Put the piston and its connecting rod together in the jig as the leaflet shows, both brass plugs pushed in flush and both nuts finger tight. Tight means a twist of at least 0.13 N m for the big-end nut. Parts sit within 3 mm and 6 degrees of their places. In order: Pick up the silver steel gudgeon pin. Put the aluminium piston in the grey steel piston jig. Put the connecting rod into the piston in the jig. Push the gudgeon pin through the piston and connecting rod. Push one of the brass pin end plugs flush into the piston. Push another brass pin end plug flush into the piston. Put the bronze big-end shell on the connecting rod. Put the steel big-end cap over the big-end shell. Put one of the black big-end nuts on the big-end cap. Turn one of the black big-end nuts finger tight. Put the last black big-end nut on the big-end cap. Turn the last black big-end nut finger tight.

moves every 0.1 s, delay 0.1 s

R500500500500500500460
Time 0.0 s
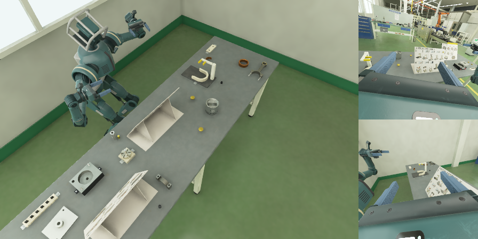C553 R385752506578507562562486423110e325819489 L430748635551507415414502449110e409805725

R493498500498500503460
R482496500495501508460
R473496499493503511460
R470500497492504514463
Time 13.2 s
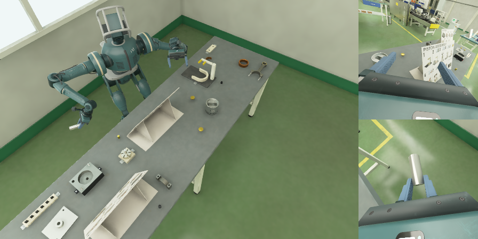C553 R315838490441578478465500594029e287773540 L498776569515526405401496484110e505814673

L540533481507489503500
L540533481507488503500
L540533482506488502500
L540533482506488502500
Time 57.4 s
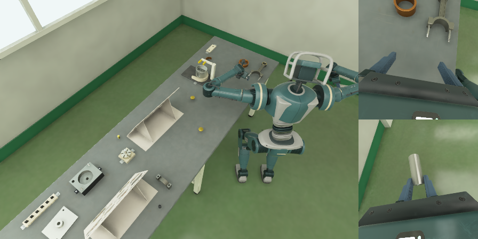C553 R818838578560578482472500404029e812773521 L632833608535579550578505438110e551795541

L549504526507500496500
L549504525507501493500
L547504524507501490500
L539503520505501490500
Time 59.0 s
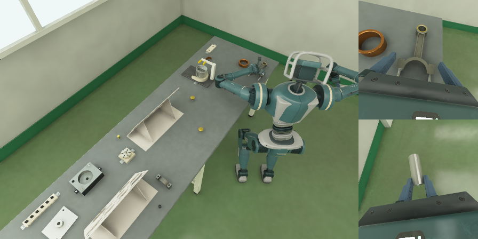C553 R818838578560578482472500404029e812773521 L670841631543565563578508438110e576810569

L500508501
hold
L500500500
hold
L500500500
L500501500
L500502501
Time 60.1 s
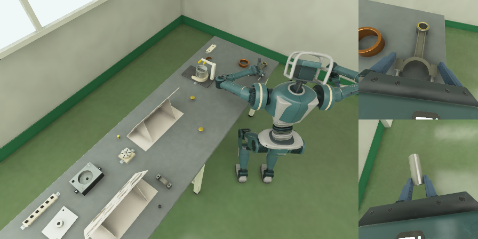C553 R818838578560578482472500404029e812773521 L670844632543564563578508438110e576811568

L499512501496499495500
L499513500
L499509500
hold
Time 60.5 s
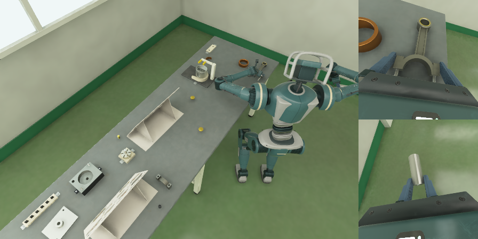C553 R818838578560578482472500404029e812773521 L670849632548564560579500438110e575814566

L500501500500500500500
L500500500
L500500500500500500460
L500499500500500500460
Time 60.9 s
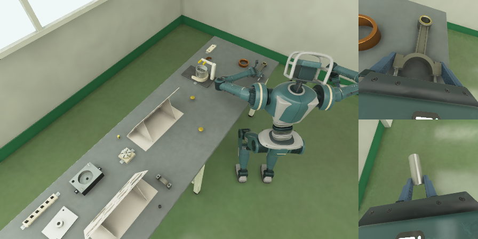C553 R818838578560578482472500404029e812773521 L670850632548564560579500438110e575814566

L500499501500500500460
L499499501500500500490
L500495501497500502490
L502487502493500505490
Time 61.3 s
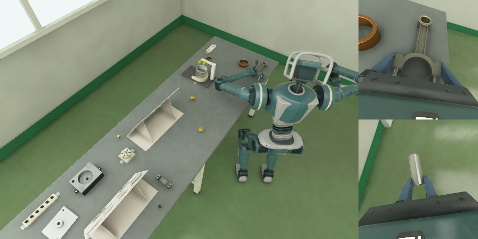C553 R818838578560578482472500404029e812773521 L670850632548565560578500438108e575813567

L504479503490500508500
L505474503488500509500
L505472504487500509500
L505472505487500509500
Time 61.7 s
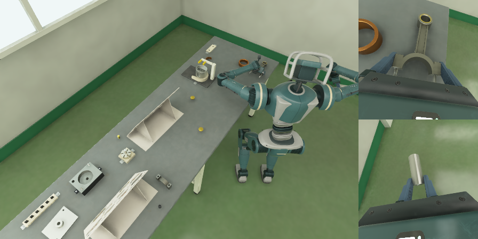C553 R818838578560578482472500404029e812773521 L671842633538579548579500438108e583804575

L506474506488500509500e526473520
L507476507488501509500e528474518
L508477508488501509500
L508478509488500508500
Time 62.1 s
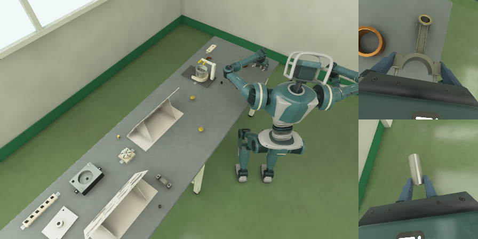C553 R818838578560578482472500404029e812773520 L673833636524592531578500438108e596793583

L509477511488500509500
L509474512488500509500
L509474511490500508500
L508476509492500507500
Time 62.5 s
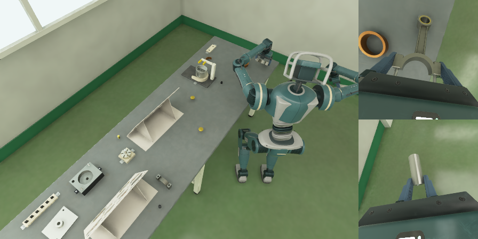C553 R818838578560578482472500404029e812773520 L676825640512598514579500438107e610786587

L505482506494500505500
hold
hold
hold
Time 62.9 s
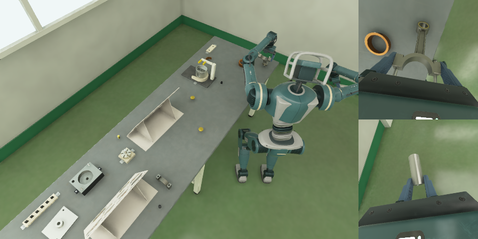C553 R818838578560578482472500404029e812773520 L679818643504600505578500438108e624779588

hold
L498490495499497498500
L495483489497495495500
L494478484495493494500
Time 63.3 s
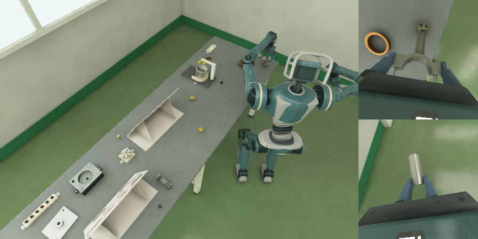C553 R818838578560578482472500404029e812773520 L679818642505600504579499439108e623779588

L493477482495492493500
L493479481494491493500
L491481481493490493500
L492485482494490493500
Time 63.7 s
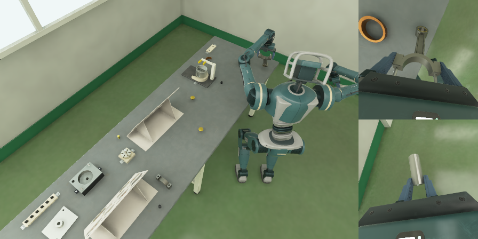C553 R818838578560578482472500404029e812773520 L675809634515599496586485452108e613778587

L493488485495492494500e481501497
L495492490497496496500e486497497
hold
hold
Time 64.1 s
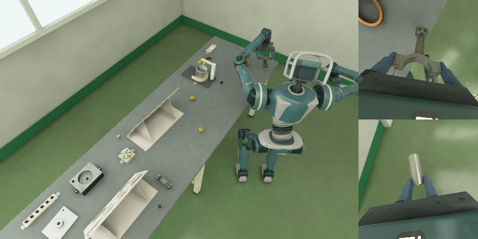C553 R818838578560578482472500404029e812773521 L672806629521597491589477461108e607778586

L501497500500500499500
hold
L498496499500499499500
L487495498498496497500
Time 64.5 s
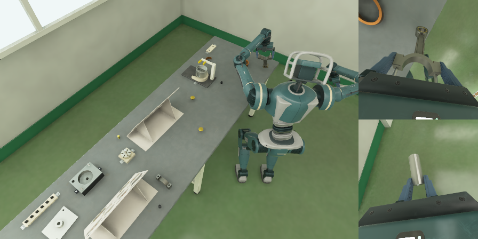C553 R818838578560578482472500404029e812773521 L672806629521597491589477461108e607778586

L473494497495493495500
L460493495493490493500e465503490
L454492493491488492500e459501485
L453491492490486492500e461501484
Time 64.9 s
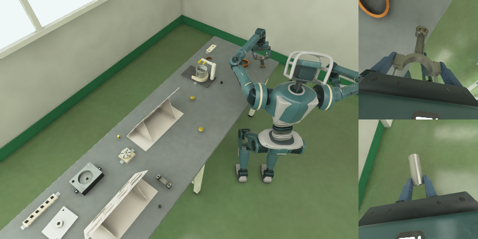C553 R818838578560578482472500404029e812773520 L660805628529594485591468474108e594780582

L454492492490486492500
L456493492490486492500
L457494492490485493500
L459494492490485493500
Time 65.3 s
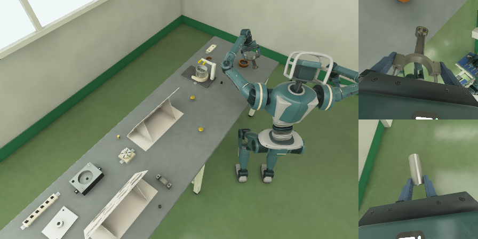C553 R818838578560578482472500404029e812773520 L641802625543588479590456500108e580783575

L460494492490485493500
L461495491490485493500
L462496491490485494500
L464496490490485494500
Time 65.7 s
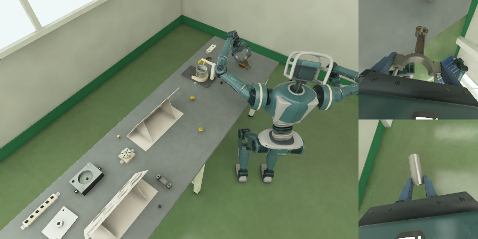C553 R818838578560578482472500404029e812773520 L626802622554581477584451524108e571785569

L465495490490485494500
L466496489490485494500
L467496488490485495500
L468497487490485495500
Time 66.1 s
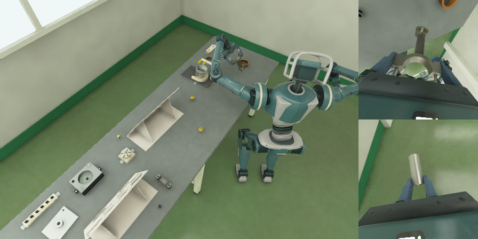C553 R818838578560578482472500404029e812773520 L609801618565573479570452552108e561787558

L468497487490484495500
L469496486490484495500
L470496485490484496500
L471496484491484497500
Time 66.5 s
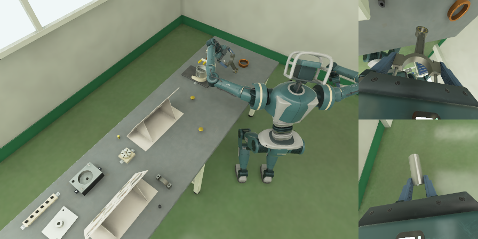C553 R818838578560578482472500404029e812773521 L596800613573567485553459574108e554788548

L471495484491484497500
L472494483491484496500
L473495482491484497500
L474494481491483498500
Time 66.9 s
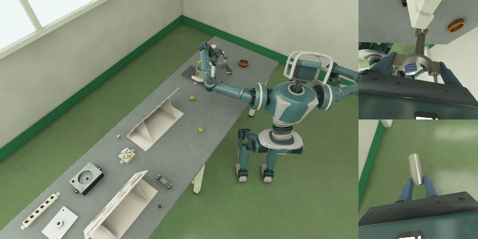C553 R818838578560578482472500404029e812773521 L584799606577563494532469589108e549788536

L474493481491483498500
L474491481491483498500
L475491480492484498500
L476489480492483499500
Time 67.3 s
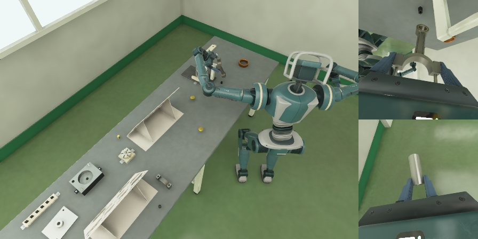C553 R818838578560578482472500404029e812773521 L572797599577563505508482598108e546787524

L476488479492483500500
L477486480492483500500
L478485480493483500500
L479483482493483501500
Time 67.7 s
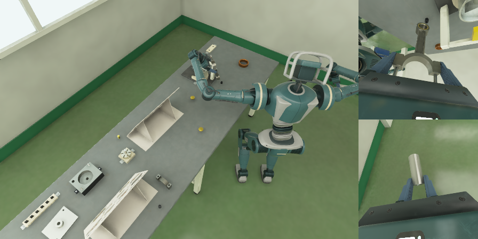C553 R818838578560578482472500404029e812773521 L562793591573566517483494598108e545785514

L479481483493483502500
L480480485493483503500
L481480487494484503500
L487483492496488502500
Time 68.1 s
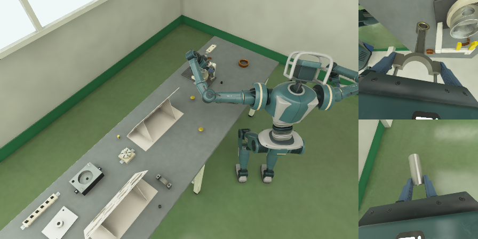C553 R818838578560578482472500404029e812773521 L554787585565571526461502592108e545785510

L492488497498493501500
L495492500498495501500
L495492500499495501500
L496491499499496501500
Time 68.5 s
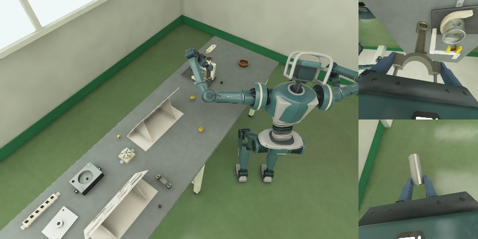C553 R818838578560578482472500404029e812773521 L549782583558576531448505585108e545785511

L495490498499496501500
L496490499499495501500e501497506
L496490501499496502500
Re499500499 L497491503499496502500e501496506
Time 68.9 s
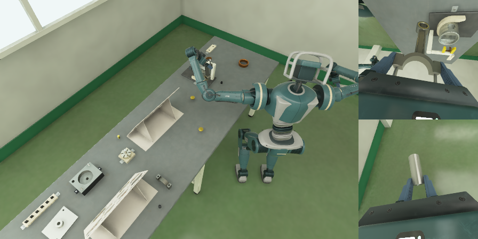C553 R818838578560578482472500404029e812772521 L547779583553578533442505581108e545783513

L497491504499496502500
Re499503498 L496492503499496501500e501499505
L497489504500496501500e504474491
Re499502499 L497492504499496501500e502480495
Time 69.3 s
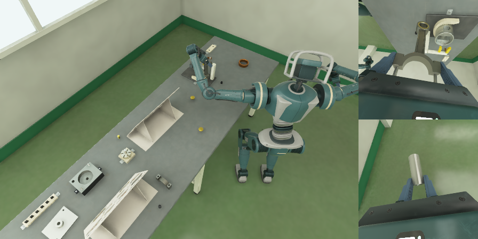C553 R818838578560578482472500404029e812773520 L545777585549580535437505578108e545781513

L498486505498496503500e504474496
L498483511498495504500e506465496
L495486522498493506500e511448497
L490490532497491507500e517443506
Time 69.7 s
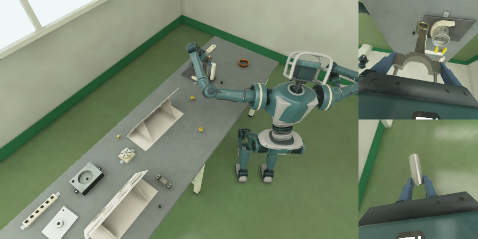C553 R818838578560578482472500404029e812773521 L543776586545582535433506574108e546773512

L487498540497491507500e519451522
L487507546497492507500
L489513543498495506500
L492512533498497504500
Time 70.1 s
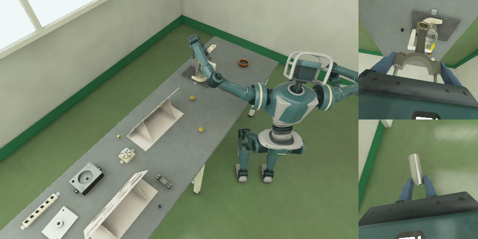C553 R818838578560578482472500404029e812773520 L538777604531589535423502564108e555752524

L495507519
hold
L499496500
L499495498
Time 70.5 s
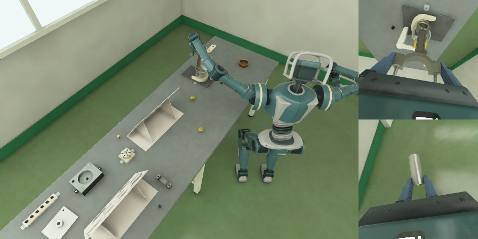C553 R818838578560578482472500404029e812773521 L536781611528590534422501563108e557751530

hold
hold
hold
hold
L501495497
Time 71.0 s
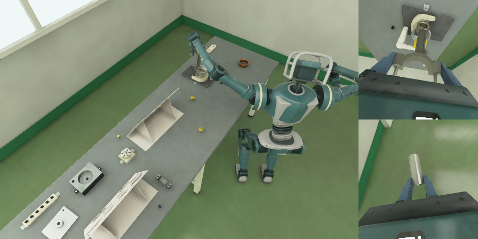C553 R818838578560578482472500404029e812773520 L536781611528590534422501563108e557751530

hold
hold
hold
L496504500504499496500
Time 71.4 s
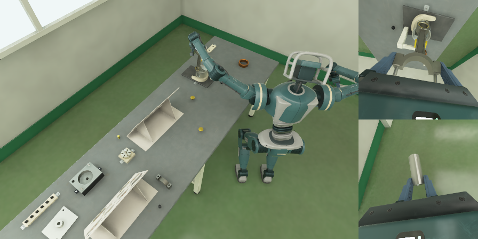C553 R818838578560578482472500404029e812773520 L536780611528590534422501563108e557751529

L493510501507498492500
L494508500506498494500
hold
hold
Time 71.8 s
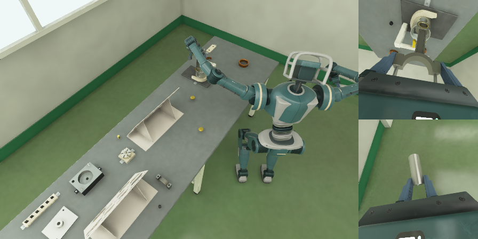C553 R818838578560578482472500404029e812773520 L534784611534585541421502561108e554756526

hold
L499498499
hold
L504498504
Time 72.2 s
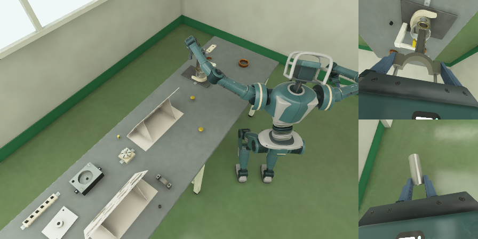C553 R818838578560578482472500404029e812773521 L534784611533585541421502561108e554756527

L510500512500500499500
L513501517
L513500517
L511499514
